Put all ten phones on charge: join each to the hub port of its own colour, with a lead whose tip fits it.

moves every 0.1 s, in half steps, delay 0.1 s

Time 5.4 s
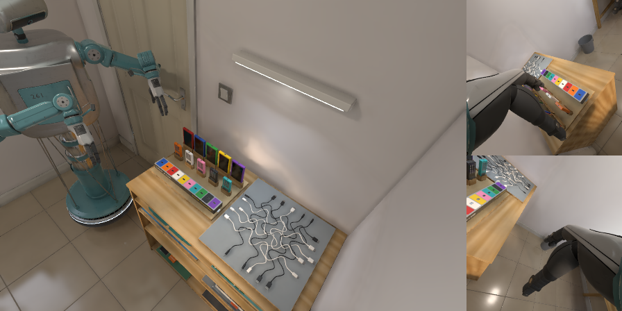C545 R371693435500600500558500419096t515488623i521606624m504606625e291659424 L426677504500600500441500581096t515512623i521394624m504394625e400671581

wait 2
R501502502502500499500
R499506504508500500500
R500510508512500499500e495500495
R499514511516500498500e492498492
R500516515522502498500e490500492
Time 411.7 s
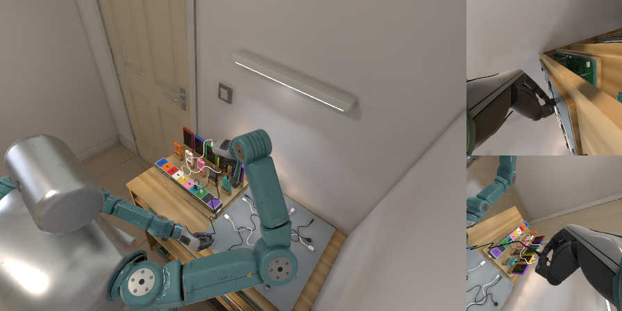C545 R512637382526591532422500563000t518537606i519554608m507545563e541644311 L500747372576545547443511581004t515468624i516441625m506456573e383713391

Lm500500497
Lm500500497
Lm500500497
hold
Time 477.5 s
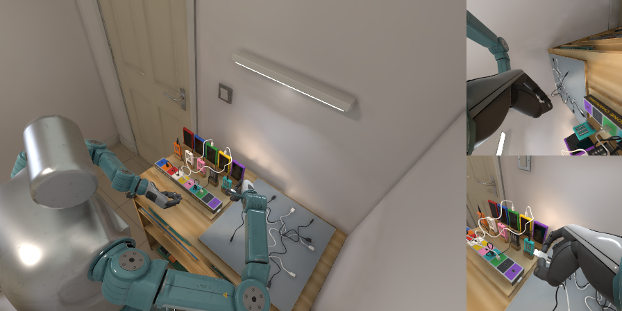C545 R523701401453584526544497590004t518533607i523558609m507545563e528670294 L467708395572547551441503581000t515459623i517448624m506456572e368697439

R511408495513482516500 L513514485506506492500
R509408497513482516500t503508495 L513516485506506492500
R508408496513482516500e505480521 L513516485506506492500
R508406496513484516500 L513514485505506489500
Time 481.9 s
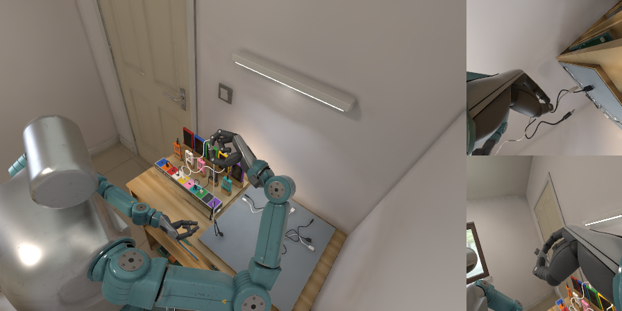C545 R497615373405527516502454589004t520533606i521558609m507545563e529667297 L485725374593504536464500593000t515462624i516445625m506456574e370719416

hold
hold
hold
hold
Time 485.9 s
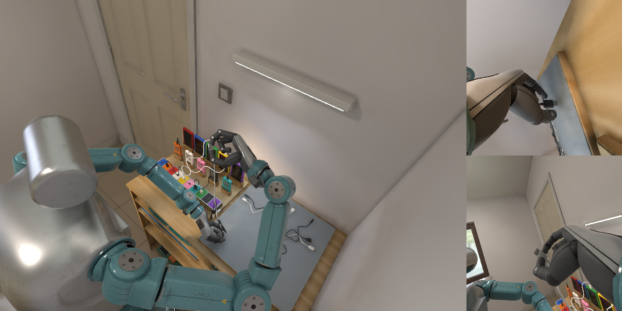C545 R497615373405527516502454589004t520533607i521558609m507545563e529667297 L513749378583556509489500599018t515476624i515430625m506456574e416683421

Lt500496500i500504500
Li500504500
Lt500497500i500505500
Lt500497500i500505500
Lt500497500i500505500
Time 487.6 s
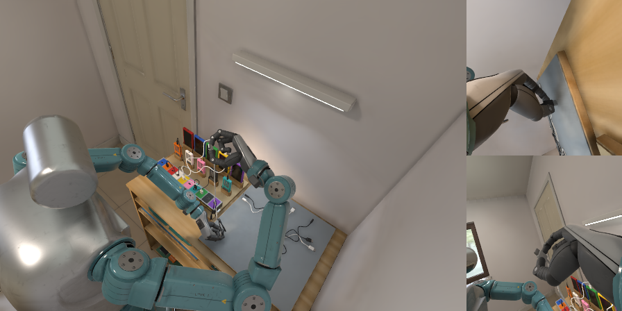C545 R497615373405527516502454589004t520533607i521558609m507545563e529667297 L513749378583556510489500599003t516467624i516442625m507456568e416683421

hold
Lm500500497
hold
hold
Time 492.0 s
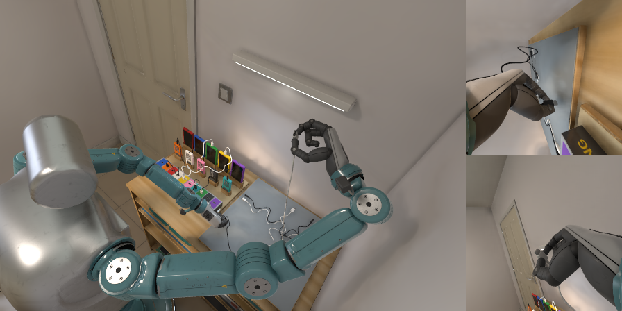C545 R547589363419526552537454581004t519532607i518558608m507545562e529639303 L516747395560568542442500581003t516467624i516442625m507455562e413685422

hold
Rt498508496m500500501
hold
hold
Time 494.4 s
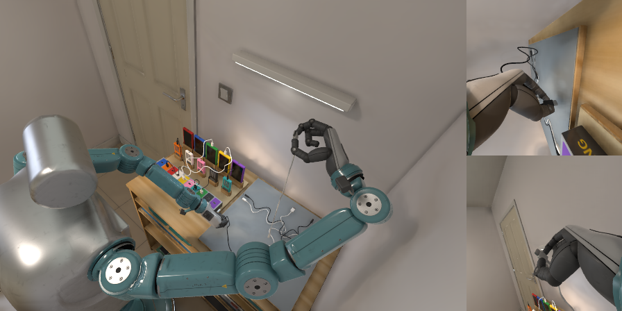C545 R547589363419526552537454581004t518533607i518558608m507545563e529639303 L516747395560568542442500581003t516467624i516442625m507455562e413685422

hold
hold
hold
hold
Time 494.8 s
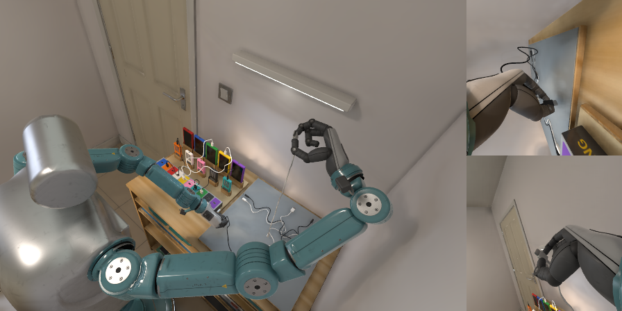C545 R547589363419526552537454581004t518533607i518558608m507545563e529639303 L516747395560568542442500581003t516467624i516442625m507455562e413685422

hold
hold
hold
hold
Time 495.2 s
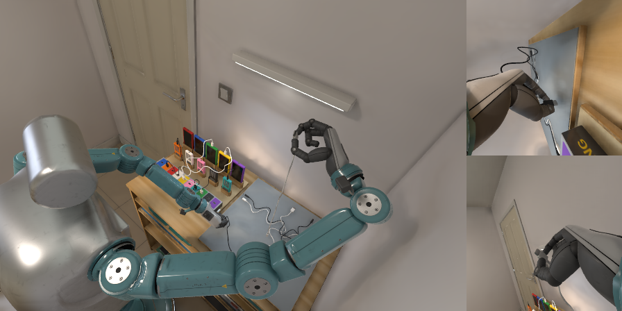C545 R547589363419526552537454581004t518533607i518558608m507545563e529639303 L516747395560568542442500581003t516467624i516442625m507455562e413685422

hold
hold
hold
Rt498507496i502488492
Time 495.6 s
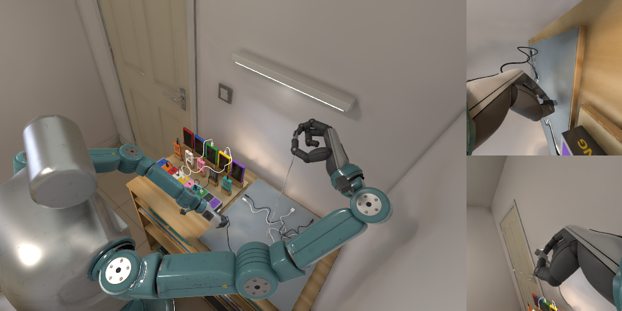C545 R547589363419526552537454581004t518533607i518558608m507545563e529639303 L516747395560568542442500581003t516467624i516442625m507455562e413685422

hold
hold
hold
L502500501497498505500
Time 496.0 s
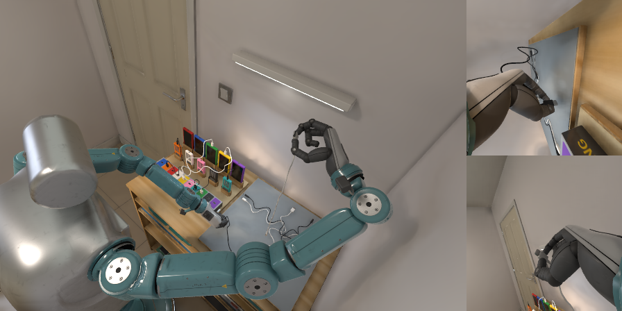C545 R547589363419526552537454581004t517533606i518558608m507545563e529639303 L516747395560568542442500581003t516467624i516442625m507455562e413685422

L504500505493496510500e512486496
L507498507490494515500
L510498507487492520500e527466489
L511496509483490522500e530464484
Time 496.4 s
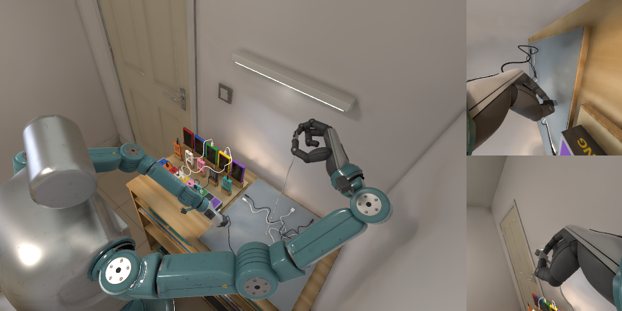C545 R547589363419526552537454581004t517533606i518558608m507545563e529639303 L516747396554574540440500580003t516467624i516442625m507455562e416682422

L511498509483490522500e525472481
L509496508487492515500e518486483
L505500503491496511500e509500487
L503500499494498506500
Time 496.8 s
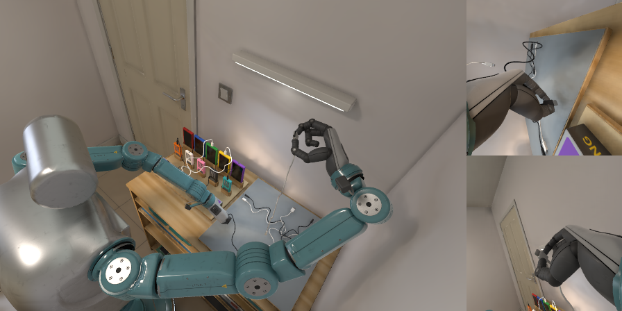C545 R547589363419526552537454581004t517533606i518558608m507545563e529639303 L518747397540585535435500576003t516467624i516442625m507455562e421676418

L501500498
hold
hold
Lt502486495i502513495
Lt501500500i500501500
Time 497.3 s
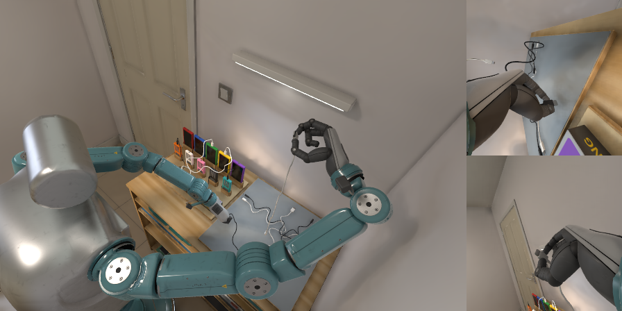C545 R547589363419526552537454581004t517533606i518558608m507545563e529639303 L518747397538587533434500575004t516467624i516442625m507455562e422677417

Lt500501500i500499500
Lt500501500i500499500
Lt500501500i500498500
Lt500502500i500498500
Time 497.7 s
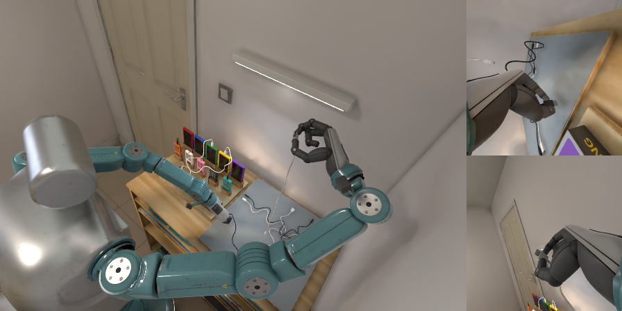C545 R547589363419526552537454581004t517533606i518558608m507545563e529639303 L518747397538587533434500575007t516469624i516440626m507455562e422677417

Lt499508500i499490500m500501504
Lt499509500i499490500
Lt499506500m500501508
Lt500502500m500500505
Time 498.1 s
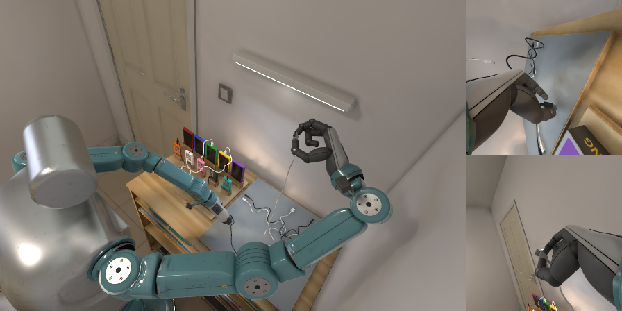C545 R547589363419526552537454581004t517533606i518558608m507545563e529639303 L518747397538587533434500575019t515477624i515431626m507456566e422677417

Lm500500506
Lm500501503
Lm499500503
hold
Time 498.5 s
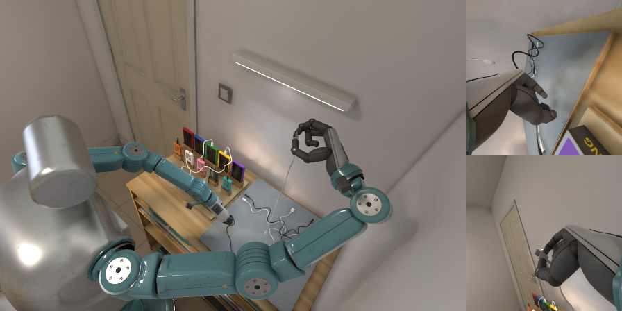C545 R547589363419526552537454581004t517533606i518558608m507545563e529639303 L518747397538587533434500575020t515478624i515429626m507457572e422677417

L498498499
L497498498m500500501e497504505
L492494494e493506510
L487490491e490504515
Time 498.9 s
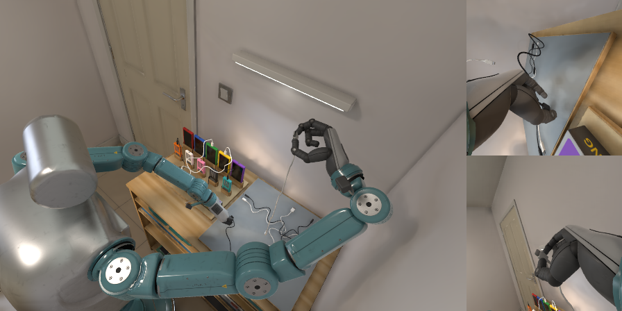C545 R547589363419526552537454581004t517533606i518558608m507545563e529639303 L518746397538587533434500575020t515478624i515429626m506457574e421677418

L483486486501502498500e485504519
L478484483505502496500e477512523
L473482479509504489500e468524526
L468480479511508483500e457536529
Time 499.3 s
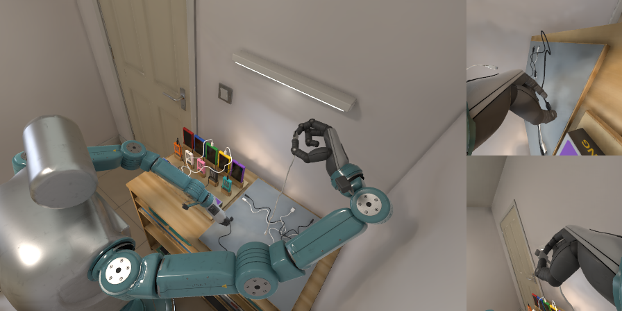C545 R547589363419526552537454581004t517533606i518558608m507545563e529639303 L514744394539586534435500576020t515478624i515429626m506457574e418678422

L464480478515510478500e452544525
L461480479520512475500
L461480479521512473500
L461480479519512472500
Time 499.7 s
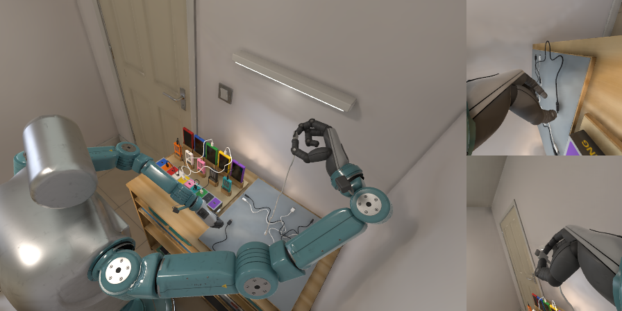C545 R547589363419526552537454581004t517533606i518558608m507545563e529639303 L507739390554575540440500580020t515478624i515429626m506457574e408687427

L461480479519512472500
Rt500506497 L464480478519512472500
L467484478519512472500
L465486477517512471500
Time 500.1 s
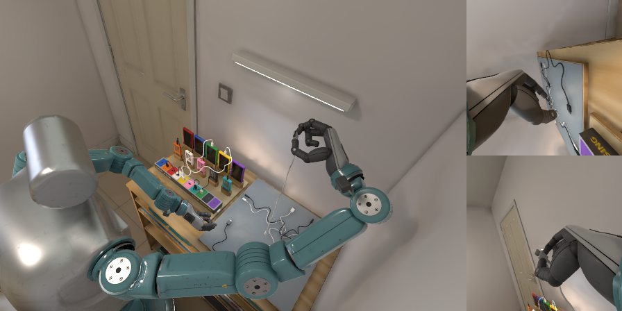C545 R547589363419526552537454581004t517533606i518558608m507545563e529639303 L499733385573553543449501586020t515478624i515429626m506457574e395698429

L465486477516510470500
L466486475516510470500
L468486476517510468500
L468486476515510467500
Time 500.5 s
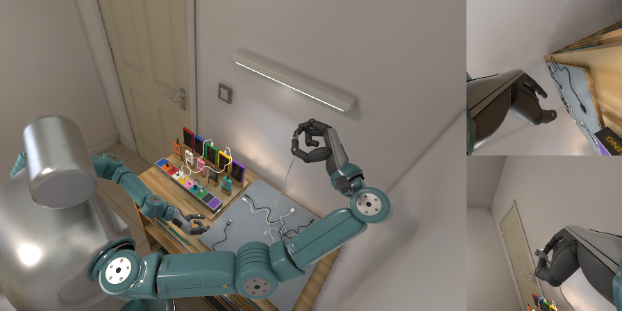C545 R547589363419526552537454581004t517533606i518558608m507545563e529639303 L493730380584534542455501589020t515478624i515429626m506457574e386706427

L470490477515510471500
L475490480512510475500
L482492488511508481500
L487496491506504487500
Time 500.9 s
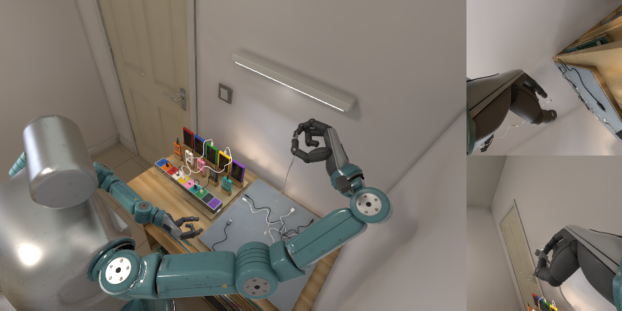C545 R547589363419526552537454581004t517533606i518558608m507545563e529639303 L487726375592511538462500592020t515478624i515429626m506457574e375714421

L492498494503502492500
L497500498e497500501
Le506496506
L502500501
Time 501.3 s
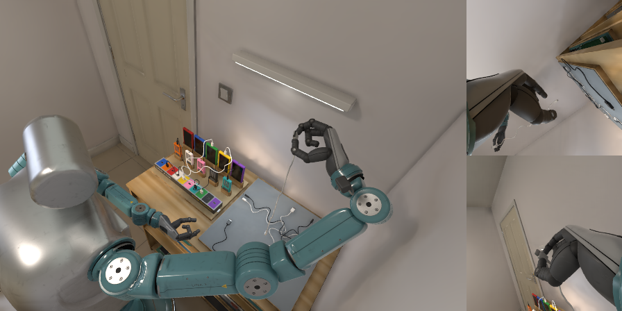C545 R547589363419526552537454581004t517533606i518558608m507545563e529639303 L485725374593504536464500593020t515478624i515429626m506457574e371717418

hold
hold
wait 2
R496500502 Lt500496500i500506500
R493504503
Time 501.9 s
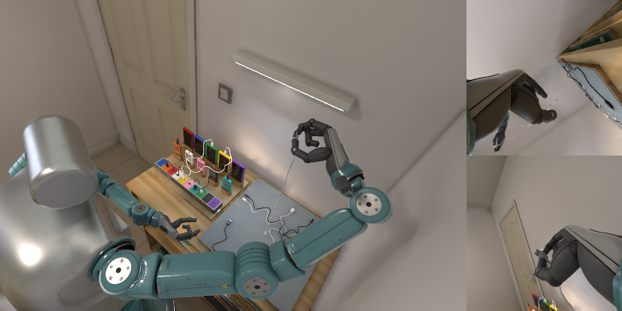C545 R547589363419526552537454581004t517533606i518558608m507545563e529639303 L485725374593504536464500593020t515478624i515429626m506457574e372717419

R488508504500498500500 Lt500496500i500506500
R481510507500496500500 L501500503t500496500i501507499
R473512508500494500500e505520489 Li501506500
R467516509500492500500e503526485 L499500504t500496500i501506500
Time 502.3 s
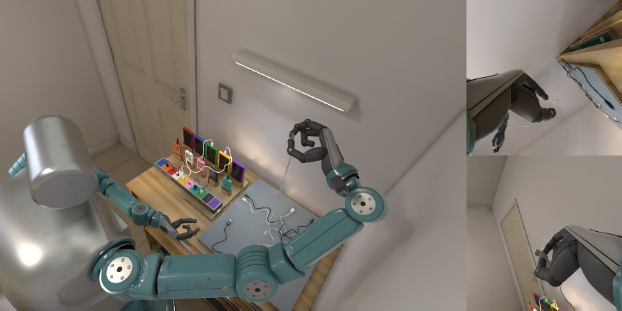C545 R543591364418527550535454582004t517533607i518558608m507545563e530643301 L485725374593504536464500593011t515472624i516437625m506457574e372716419

R461520512500490500500e503528485 Lt500496500i500505500
R457524514500488500500e502532489 L498500503t500496500i500505500
R450526517500488500500 L499500504t500496500i500503500
R443528520500488500500 L499500504t500496500
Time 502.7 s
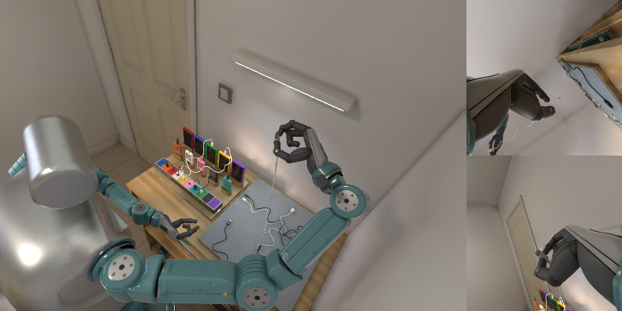C545 R536595366415527545530455584004t517533607i518558608m507545563e530648299 L485725375593504536464500593004t515468624i516443626m506457574e371716419

R439530519500486500500 L499500504t500496500
R437532518500484500500 L499500504t499500500i500501500
R436532520500484500500 L499500504t500494498i501507497m500500499
R438532521500486500500 L499500504t500498500i500500499m500500501
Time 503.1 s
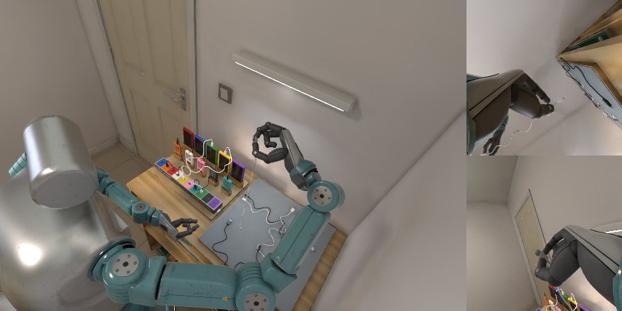C545 R521602370410527535520455587004t517533607i518558608m507545563e530658298 L485725376593504536464500593000t515465624i516445626m506457574e371716420

R438532521500486500500 L499500504t500496499i500503499m500500499
R442530519500486500500 L499500504t501491497i502508497m500500497
R447528518500486500500 L499500504t502482493i503518493
R451524515500488500500e498514503 L499500504t502484494i503515493m500500497
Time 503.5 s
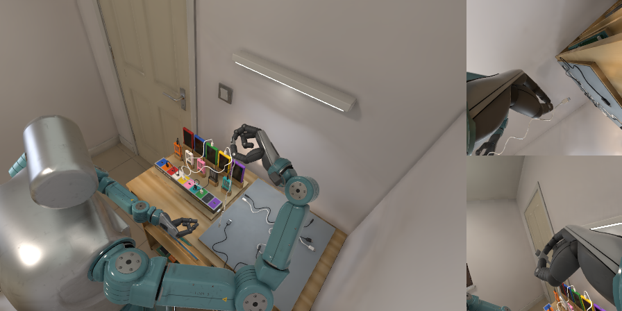C545 R510608374407527527512455588004t517533607i518558608m507545563e530662298 L484725377593504536464500593000t516460623i517449624m506457573e370716420

R458522513500490500500 L498500503t501493497i500507497m500500497
R466518511500492500500 L498500503t499504502i498493502m500500504
R472514510500494500500 Lt500504501m500500502
R477512509500496500500 Lm500500502
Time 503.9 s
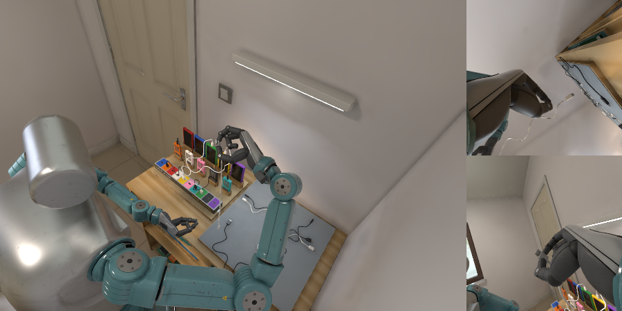C545 R500613376406527519505455589004t517533607i518558608m507545563e529666300 L484725377593504536464500593000t515461624i517447625m506457572e370716420

R484510506500496500500 Lm500500502
R491506503 L500500500
R494502501
hold
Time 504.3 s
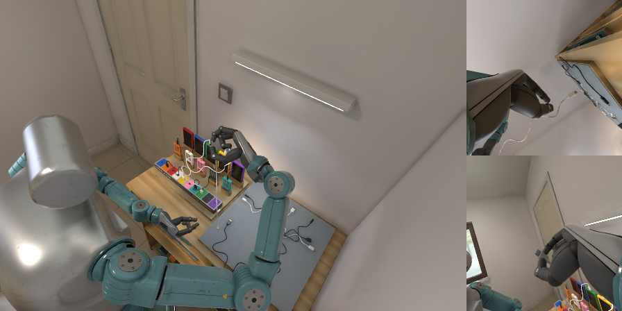C545 R497615378405527517503455589004t517533607i518558608m507545563e529667301 L484725377593504536464500593000t515463624i516443626m506457574e370716420

Lt500499501i500501500
hold
Lt500499500
hold
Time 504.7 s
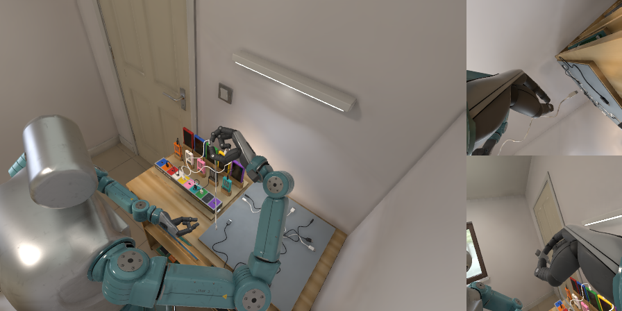C545 R496615377405527517503455589004t517533607i518558608m507545563e529667301 L484725378593504536464500593000t515463625i516444626m506457574e370716420

hold
hold
hold
hold
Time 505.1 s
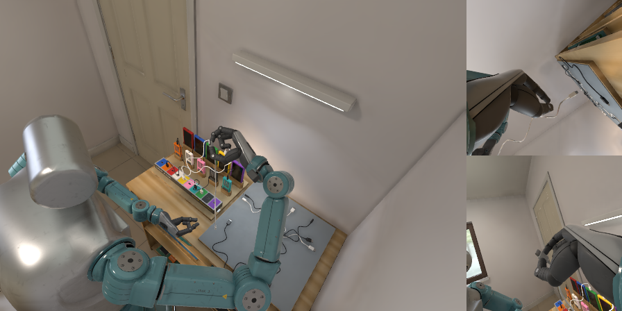C545 R496615377405527517503455589004t517533607i518558608m507545563e529667301 L484725378593504536464500593000t515462624i516444626m506457574e370716420

hold
hold
hold
hold
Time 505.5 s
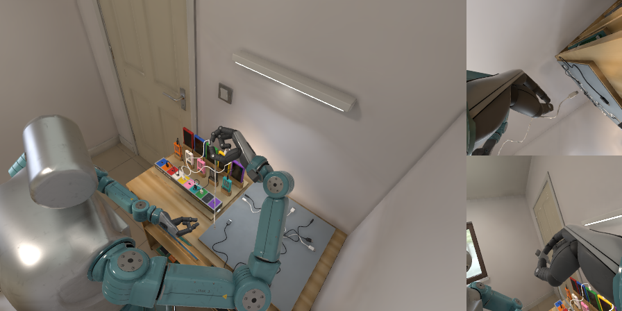C545 R496615377405527517503455589004t517533607i518558608m507545563e529667301 L484725378593504536464500593000t515462624i516444626m506457574e370716420

hold
hold
hold
hold
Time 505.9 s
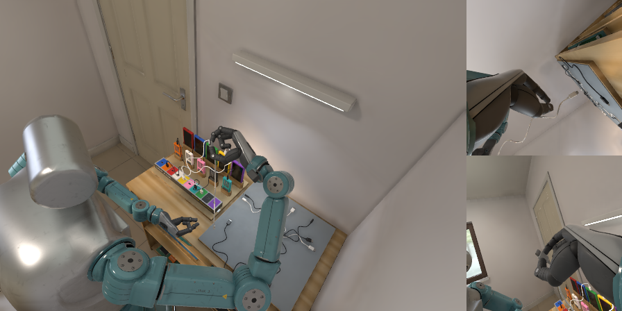C545 R496615377405527517503455589004t517533607i518558608m507545563e529667301 L484725378593504536464500593000t515462624i516444626m506457574e370716420

hold
hold
hold
hold
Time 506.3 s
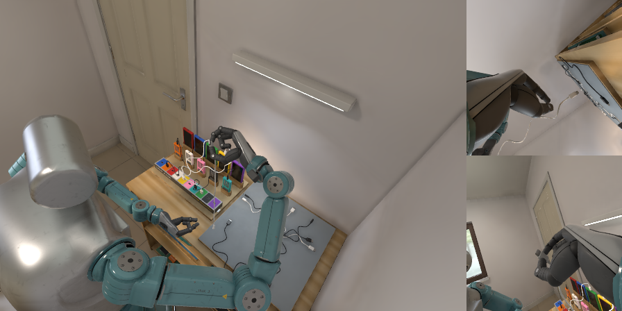C545 R496615377405527517503455589004t517533607i518558608m507545563e529667301 L484725378593504536464500593000t515462624i516444626m506457574e370716420

R500504500 L502500501501500503500t500501500i499499499
R500508500 L503502499498502506500t500507500i499494499
R498516499 L507504500496504514500t500512500i499488500
R497522498 L510506499494506520500t500516500i499484500
